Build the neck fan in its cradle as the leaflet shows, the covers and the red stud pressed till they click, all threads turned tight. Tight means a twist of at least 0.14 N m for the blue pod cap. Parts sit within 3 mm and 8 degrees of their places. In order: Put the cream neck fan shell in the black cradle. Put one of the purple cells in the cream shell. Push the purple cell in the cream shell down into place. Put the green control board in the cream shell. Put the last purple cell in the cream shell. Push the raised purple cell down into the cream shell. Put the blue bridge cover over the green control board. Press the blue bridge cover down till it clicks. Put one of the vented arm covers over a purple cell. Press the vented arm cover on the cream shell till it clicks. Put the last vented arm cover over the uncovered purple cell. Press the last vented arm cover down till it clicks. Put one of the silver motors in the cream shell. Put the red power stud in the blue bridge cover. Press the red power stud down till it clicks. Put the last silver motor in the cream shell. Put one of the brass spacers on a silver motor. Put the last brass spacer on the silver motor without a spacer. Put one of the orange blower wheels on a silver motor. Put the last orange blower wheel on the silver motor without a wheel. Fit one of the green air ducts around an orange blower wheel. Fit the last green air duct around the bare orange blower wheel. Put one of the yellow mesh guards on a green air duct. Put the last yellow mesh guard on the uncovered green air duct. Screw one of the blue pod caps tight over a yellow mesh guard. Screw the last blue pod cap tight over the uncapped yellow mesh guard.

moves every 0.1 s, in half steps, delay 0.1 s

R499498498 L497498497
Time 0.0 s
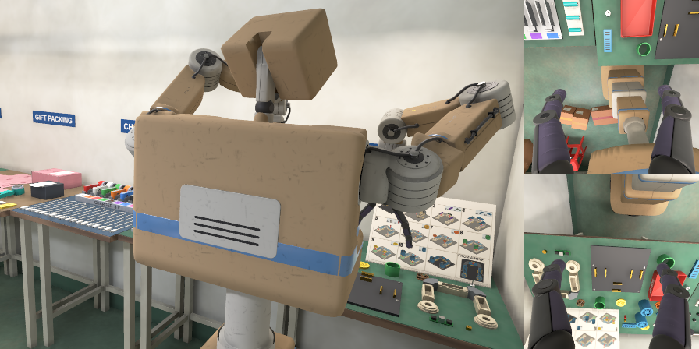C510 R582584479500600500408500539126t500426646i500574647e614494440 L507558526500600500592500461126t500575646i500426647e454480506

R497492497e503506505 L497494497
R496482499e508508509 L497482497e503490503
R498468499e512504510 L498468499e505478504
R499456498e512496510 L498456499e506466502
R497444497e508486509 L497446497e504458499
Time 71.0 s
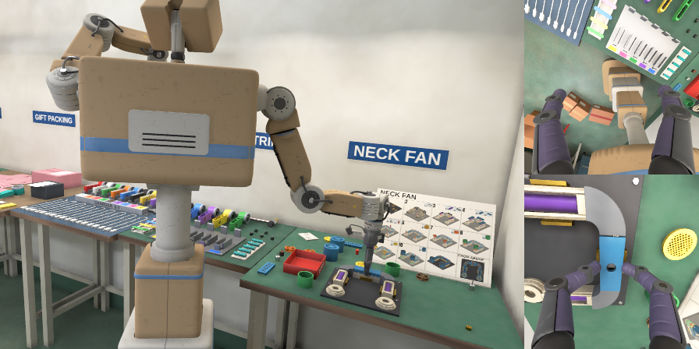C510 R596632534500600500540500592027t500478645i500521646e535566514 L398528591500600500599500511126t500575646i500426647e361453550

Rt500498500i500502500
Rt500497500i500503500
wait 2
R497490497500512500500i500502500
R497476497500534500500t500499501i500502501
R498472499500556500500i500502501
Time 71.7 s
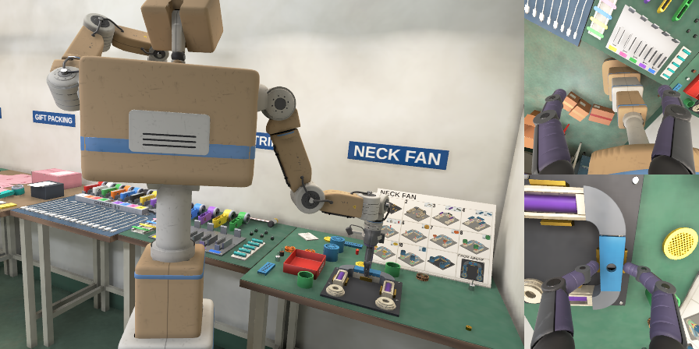C510 R596632534500600500543500590034t500474645i500524646e535567514 L398528591500600500599500511126t500575646i500426647e361453550

R498484499500574500500
R499494498500588500500t500499500i500501500
R499496498500600500500
R499496498500602500500
R499496498500600500500
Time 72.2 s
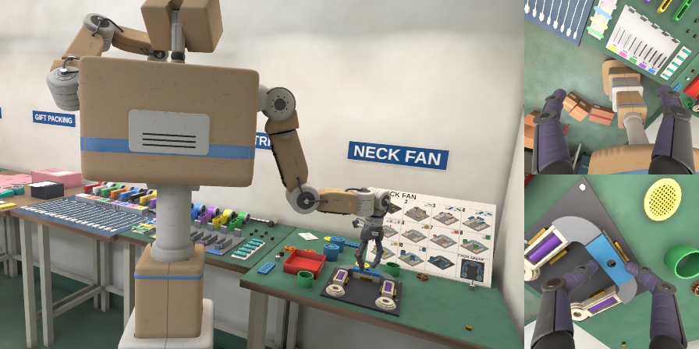C510 R596629534500600500592500540037t500473646i500527647e532568516 L398528591500600500599500511126t500575646i500426647e361453550

R497496497500596500500
R496496499500586500500
R498498499501564498500
R501504498501528498500
R499510498500506500500
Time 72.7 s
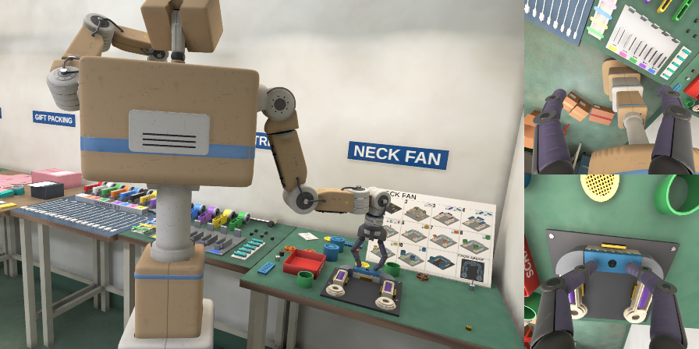C510 R596629534500600500593500462038t500472646i500527646e530568516 L398528591500600500599500511126t500575646i500426647e361453550

R499512498
R499516498
R497520497i500501501
R497524497t500504499i500497500
R499526498t500509498i500490498
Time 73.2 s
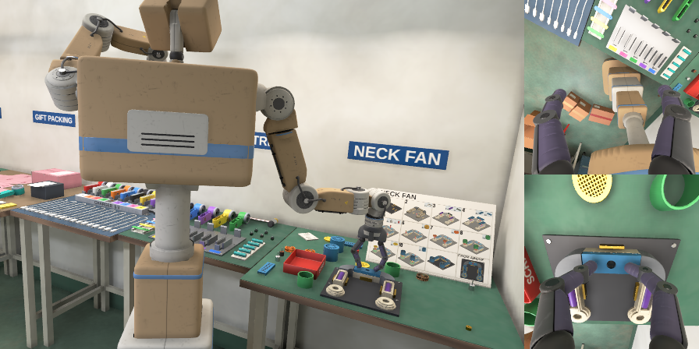C510 R596630534500600500591500459038t500471646i500526645e531568516 L397528591500600500599500511126t500575646i500426647e361453550

R497528497t500514497i500482496
R496528499i500482495
Ri500487497
Rt500496503i500514504
Rt500494504
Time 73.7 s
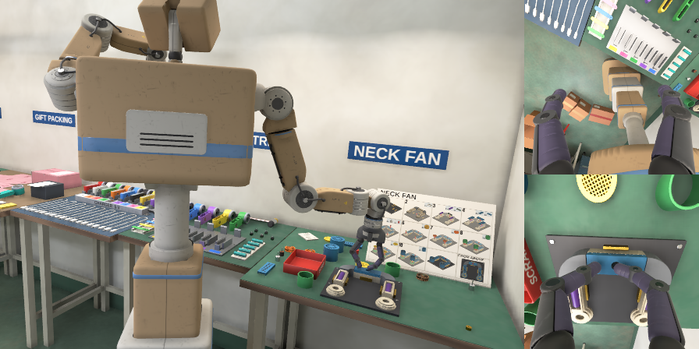C510 R595630535498600501591502459015t500478643i500510641e531568517 L397529591500600500599500511126t500575646i500426647e361453550

Rt500493505
Rt500493505i500515504
R499516496i500514504
R499500496t500494504i500514504
R498478501497490495500t500490503i500516503
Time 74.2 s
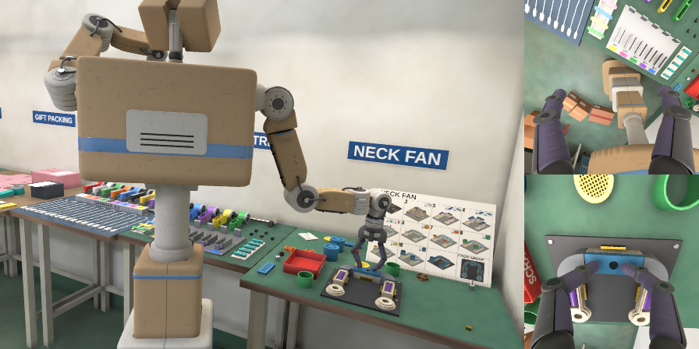C510 R596630534498600501591502459030t500474645i500521645e532568517 L397528591500600500599500511126t500575646i500426647e362453550

R492450512499476498500t500490502i500514502
R484436535501462498500t500498499i500503500
R474444563501452498500t500503498i500496499
R468464584500448500500t500505498i500493499
R469482593500446500500
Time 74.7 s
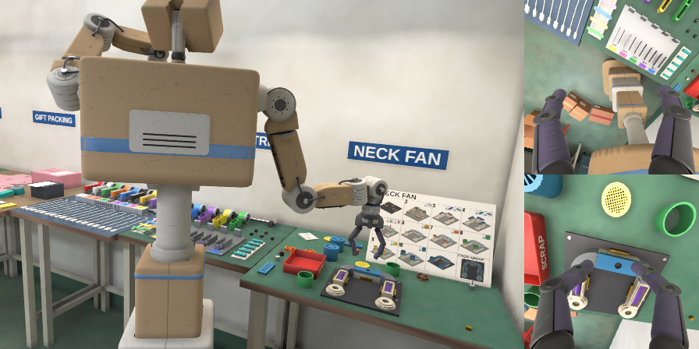C510 R593619542500600501598500482051t500467647i500535648e529568519 L398528591500600500599500511126t500575646i500426647e361453550

R470492591500448500500
R467496593500450500500
R467496595502448501500
R467496595502448501500
R472502584502452501500
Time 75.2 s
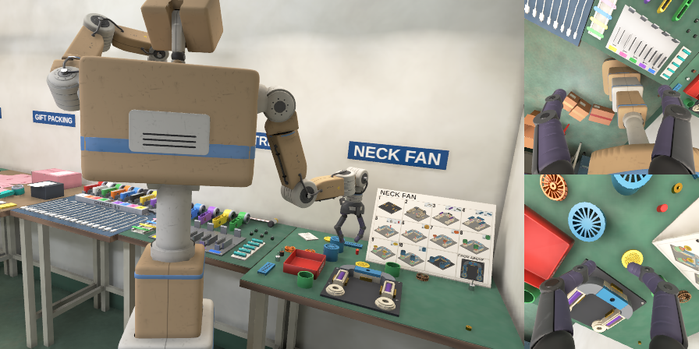C510 R585617568500600499595500530044t500470646i500530647e530566528 L398528591500600500599500511126t500575646i500426647e361453550

R477514568502458501500
R484514541502472501500
R491506516
hold
R499498498502500501500
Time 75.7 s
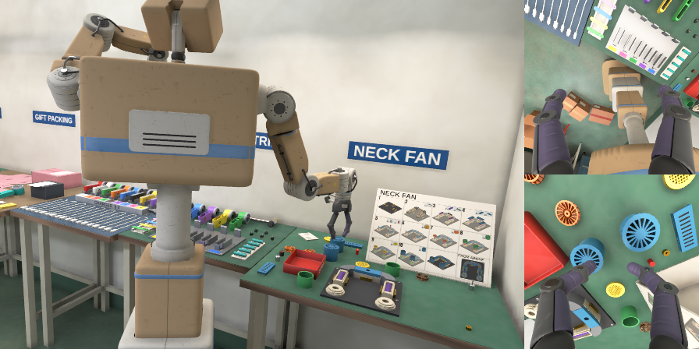C510 R580620583500600499581500558044t500470646i500530647e533563535 L398528591500600500599500511126t500575646i500426647e361453550

hold
hold
B497499501
B490494507
B479488516
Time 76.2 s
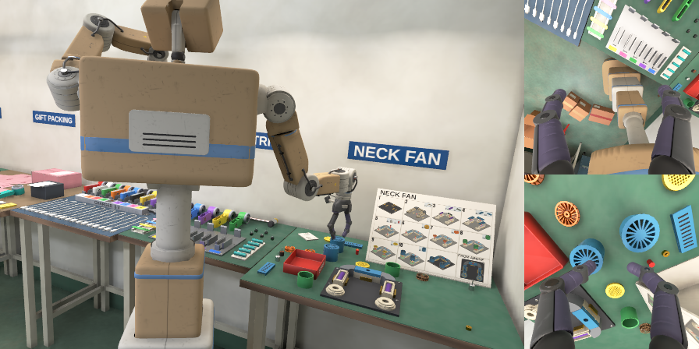C510 R581620583500600500581500558044t500470646i500530647e533563535 L398528591500600500599500511126t500575646i500426647e361453549

R500496492 B468482524
B459477530
B454473535
B450471538
B450472538
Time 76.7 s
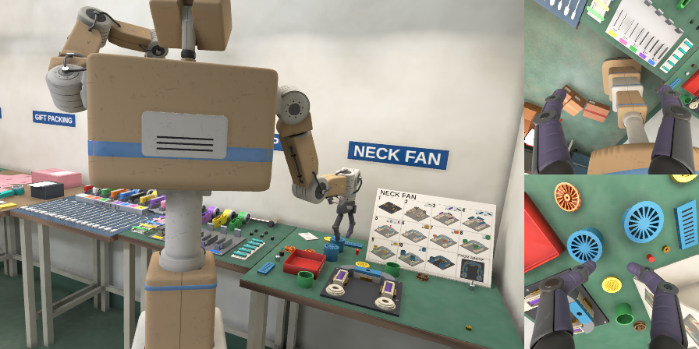C510 R584620579500600500576500565044t500470646i500530647e541563527 L402528570500600500598500520126t500575646i500426647e369452526

B451472536
B457475532
B463479528
B473485520
B484491511
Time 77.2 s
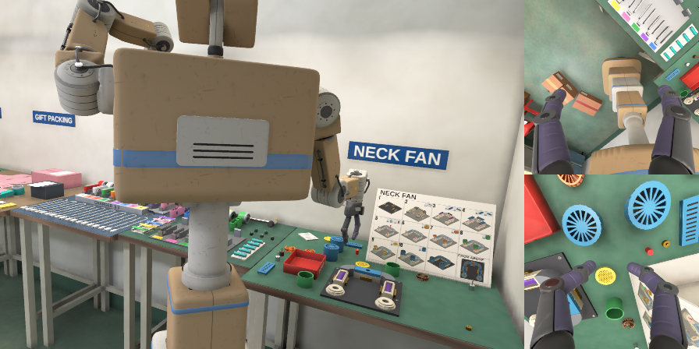C510 R590620575500600500567500574044t500470646i500530647e553563519 L410528543500600500595500533126t500575646i500426647e383453496

B494495506
B498492507
B497483514
B494473522
B492464530
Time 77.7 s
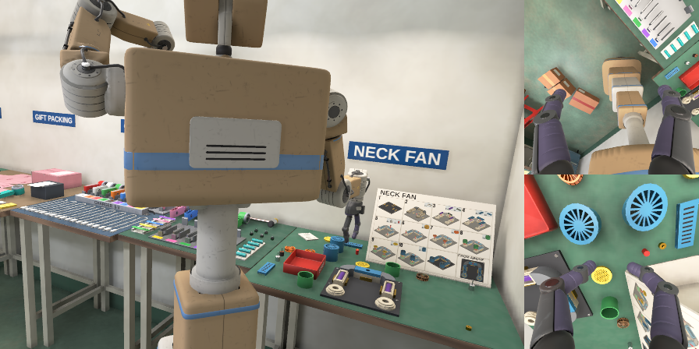C510 R591620578500600500564500577044t500470646i500530647e558563519 L412529539500600500593500537126t500575646i500426647e389453490

B490457535
B489452539
B489449542
B489448543
B490450541
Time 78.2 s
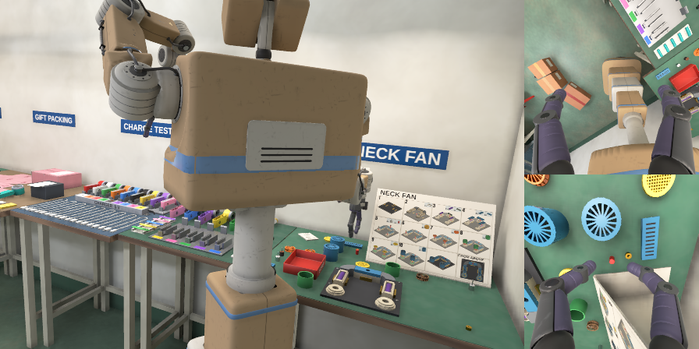C510 R598620596500600500553500585044t500470646i500530647e572563534 L427528534500600500588500548126t500575646i500426647e408453482

B491456536
B491462531
B493470525
B495479517
B497490508
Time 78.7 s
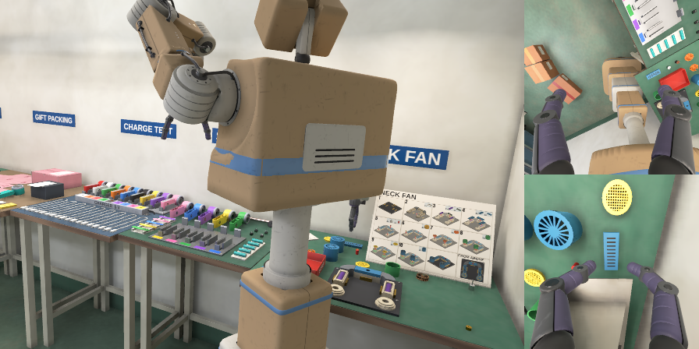C510 R602620615500600500542500591044t500470646i500530647e584563549 L440528531500600500581500559126t500575646i500426647e427453477

hold
hold
hold
hold
R509510490
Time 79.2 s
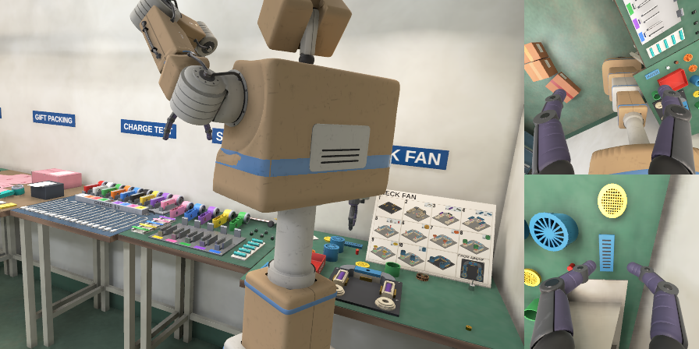C510 R602620617500600500541500591044t500470646i500530647e585563551 L440528531500600500580500560126t500575646i500426647e430453477

R514524481 L501498496
R509542482500502500500
R503554488
R499546496
R501532496
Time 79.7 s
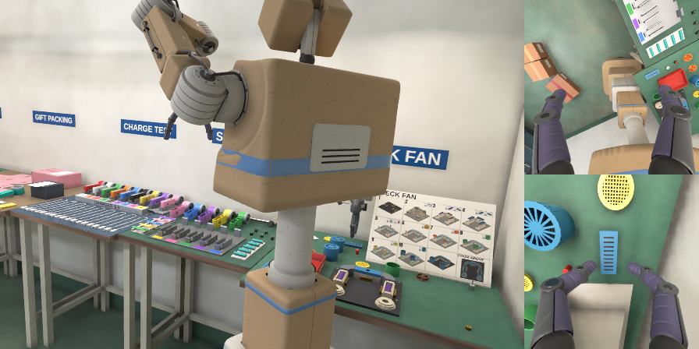C510 R604629614500600499542501591043t500470646i500530647e587564549 L441528531500600500580500560126t500575646i500426647e430453477

R501514496
hold
R499496498
hold
R499498498
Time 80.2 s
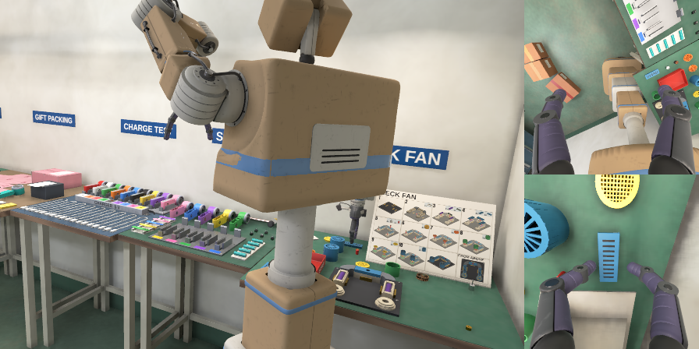C510 R604634614500600500541500591043t500470646i500530647e588563549 L441528531500600500580500560126t500575646i500426647e430453477

R498506493500498500500
R496516491500494500500
R496522491
R499520496
R501510496
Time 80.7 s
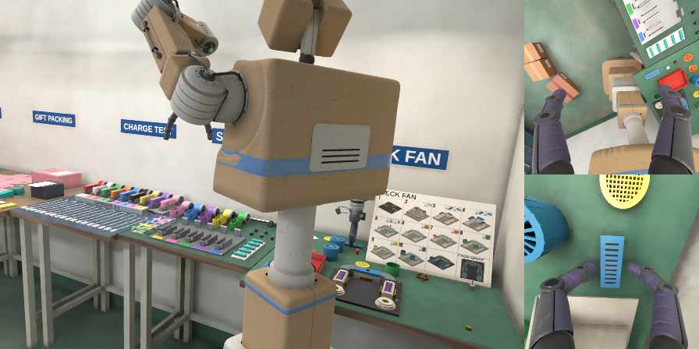C510 R604638613500600499539501592043t500470646i500530647e588563549 L441528531500600500580500560126t500575646i500426647e430453477

R499502498
hold
R499500496t500506500i500495500
hold
hold
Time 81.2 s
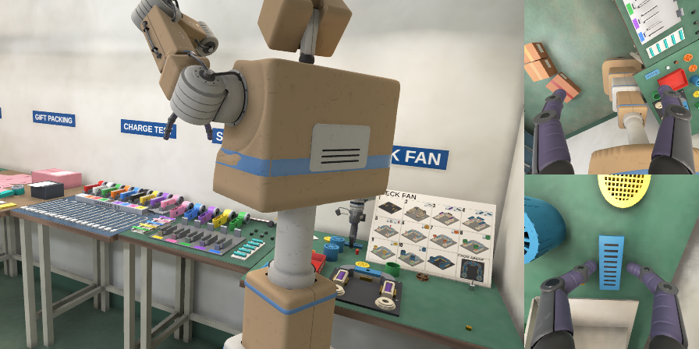C510 R604639614500600500539500592040t500472646i500528646e589563550 L441528531500600500580500560126t500575646i500426647e430453477

Rt500506500i500495500
Ri500495500
hold
Rt500507498i500493498
Rt500512496i500486495
Rt500515494i500481493
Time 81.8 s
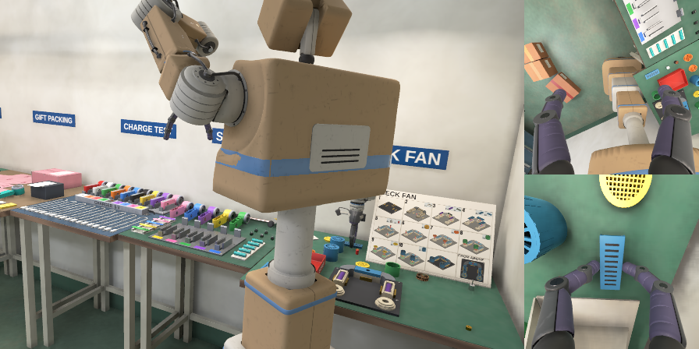C510 R604639613500600499539501592030t500476647i500522646e589563550 L441528531500600500580500560126t500575646i500426647e430453477

Rt500514495
hold
hold
R499486498
R499472498502502501500
R497452495500512500500
